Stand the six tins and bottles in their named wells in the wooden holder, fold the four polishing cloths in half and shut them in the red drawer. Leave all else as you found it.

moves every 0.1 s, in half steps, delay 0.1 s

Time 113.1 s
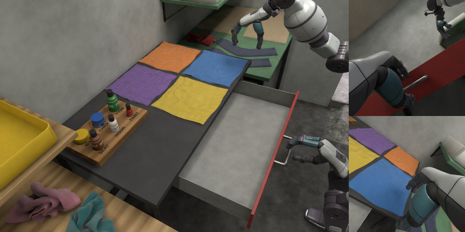C543 R572649527500600500414500551085t522505653i530610655m506611654e682668514 L599695401424547544541588476051t521478653i530406655m505406654e667646267

R486504490t500511500i500490500m500489500 L510468492
R483504489t500510500i500489500m500489500 L502460495
R480504486t500510500i500490500m500495500 L497452497499500498500
R476504485t500502500i500496500m500495500 L495446498
R475504484500498500500t500502500i500497500m500496500 L493438498499500498500e509476484
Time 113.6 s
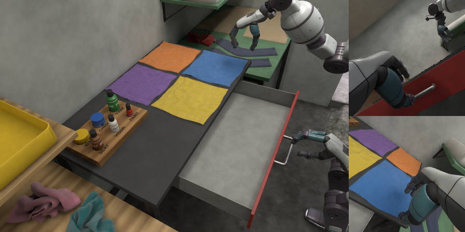C543 R568650524500600500413500550057t522519653i530596655m506598655e679668513 L600686400424549544542587476052t521478653i530406655m505406654e667642264

R472504482t500498500m500499500 L491436499499500498500e509476484
R472504482t500505499i500495499m500499499 L480444503499500498500e503486490
R470504483501498502500t500501500i500500499m500499500 L465456510499502496500e495498498
R470506481t500501500i501500500m500499500 L447470519497502497500
R469506479t500505500i500498500m500498500 L437482525497502497500
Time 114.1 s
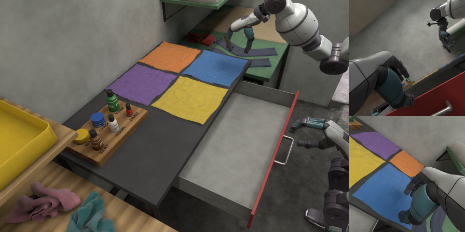C543 R560651519500600501413500549053t522520653i530593654m506595654e672668510 L593672402426552543545585473052t521478653i530406655m505406654e668639261

R469504479t500501500i500501500m500499500 L431490527499502498500
R469504479500498500500 L429490528499504498500
R469504479 L431490527499504496500
R468504482 L431488527499504496500
R468506482501498502500 L431488527499502496500
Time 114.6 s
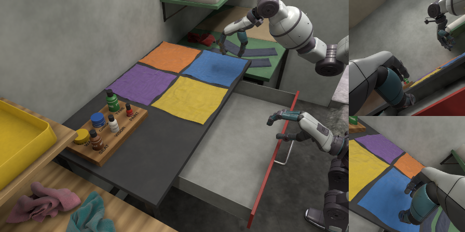C543 R552652514500600501412500548052t522522653i530594654m506594654e665668507 L575669409429555544546584471052t521478653i530406655m505406654e661649268

R470506481 L429490528496502495500
R470506481498498501500 L429490528496502495500e437532525
R469504479 L430488530495502493500e418526519
R469504479500498500500 L429488528493502488500e400518517
R469506479 L430488530490502484500e380510516
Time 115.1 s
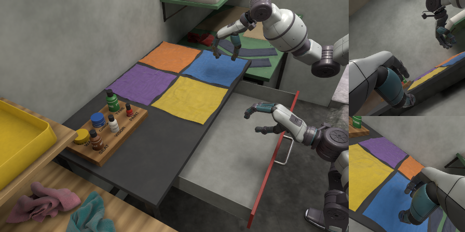C543 R544653509500600500411500546052t521522653i530594654m506594654e659667505 L557667416433561543551579467052t521478653i530406655m505406654e643657274

R470506481501498502500 L431486531487502481500
R470506481 L431486531487502481500
R468504482 L430486530486502479500
R469504479500498500500 L430488530486502479500e370478528
R470504481 L428486530486502479500
